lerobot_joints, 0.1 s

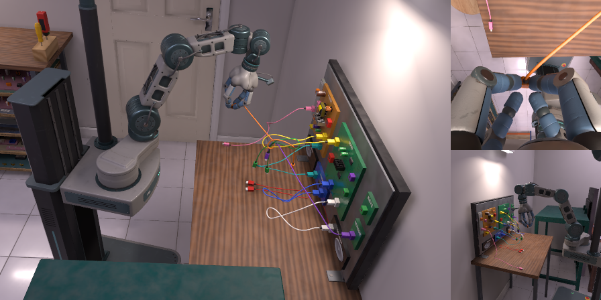R joints -76 48 19 71 23 105 130, 398 318 310, -26 -3 -96, -55 -82 17, 19, tips 0 -19 156, 17 0 156, 0 20 157, -19 0 158. Torso joints 580. Base. Camera 528 -918 1068, -9 78 -62, 98 18 9
{"j1.pos": -76.5, "j2.pos": 48.4, "j3.pos": 19.3, "j4.pos": 71.0, "j5.pos": 22.9, "j6.pos": 104.9, "j7.pos": 130.0, "grip.pos": 12, "thumb_x.pos": 0.0, "thumb_y.pos": -18.9, "thumb_z.pos": 155.5, "index_x.pos": 16.9, "index_y.pos": 0.0, "index_z.pos": 155.5, "middle_x.pos": 0.0, "middle_y.pos": 19.5, "middle_z.pos": 157.1, "ring_x.pos": -19.4, "ring_y.pos": 0.0, "ring_z.pos": 157.5, "t1.pos": 580.4, "forward.pos": 0.0, "left.pos": 0.0, "turn_left.pos": 0.0}

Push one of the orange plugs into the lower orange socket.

{"j1.pos": -76.6, "j2.pos": 47.6, "j3.pos": 18.7, "j4.pos": 71.3, "j5.pos": 22.2, "j6.pos": 104.8, "j7.pos": 131.9, "grip.pos": 3, "thumb_x.pos": 0.0, "thumb_y.pos": 7.4, "thumb_z.pos": 140.1, "index_x.pos": -24.2, "index_y.pos": -1.0, "index_z.pos": 121.8, "middle_x.pos": 0.0, "middle_y.pos": 19.6, "middle_z.pos": 157.1, "ring_x.pos": -19.9, "ring_y.pos": 0.0, "ring_z.pos": 158.0, "t1.pos": 580.4, "forward.pos": 0.0, "left.pos": 0.0, "turn_left.pos": 0.0}
